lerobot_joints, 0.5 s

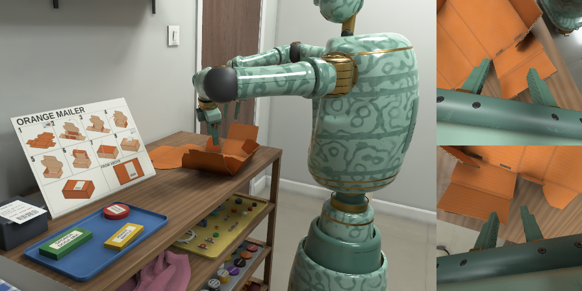R joints 103 38 -104 92 119 -84 -47, 538 -175 154, 5 12 -99, 82 56 11, 35. L joints 95 51 -96 112 116 -78 -58, 460 158 159, 3 -33 -94, -65 71 -27, 60. Torso joints 307. Base. Camera -98 1323 535, 40 -87 -30, -90 -43 3
{"right_j1.pos": 102.6, "right_j2.pos": 37.6, "right_j3.pos": -104.4, "right_j4.pos": 92.0, "right_j5.pos": 119.0, "right_j6.pos": -84.0, "right_j7.pos": -47.2, "right_grip.pos": 32, "left_j1.pos": 95.3, "left_j2.pos": 50.5, "left_j3.pos": -95.6, "left_j4.pos": 111.6, "left_j5.pos": 115.8, "left_j6.pos": -77.5, "left_j7.pos": -58.2, "left_grip.pos": 55, "t1.pos": 307.0, "forward.pos": 0.0, "left.pos": 0.0, "turn_left.pos": 0.0}

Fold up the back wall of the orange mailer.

{"right_j1.pos": 105.4, "right_j2.pos": 23.0, "right_j3.pos": -113.0, "right_j4.pos": 72.3, "right_j5.pos": 130.9, "right_j6.pos": -88.1, "right_j7.pos": -5.2, "right_grip.pos": 32, "left_j1.pos": 98.1, "left_j2.pos": 36.3, "left_j3.pos": -101.6, "left_j4.pos": 107.9, "left_j5.pos": 110.6, "left_j6.pos": -71.0, "left_j7.pos": -18.6, "left_grip.pos": 68, "t1.pos": 305.9, "forward.pos": 0.1, "left.pos": -0.1, "turn_left.pos": 0.0}
